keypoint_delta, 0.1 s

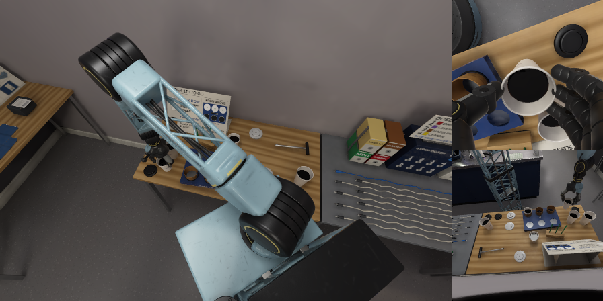R -347 1010 578, -1 100 1, -81 -2 58, 68, tips 0 -45 176, 30 40 178, 0 46 179, -30 40 178. Base. Camera 1175, 0 84 54, 100 0 0

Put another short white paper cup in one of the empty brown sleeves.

R526470496489500511513500495t500504500i500500500m500496499r500500500 B500500500
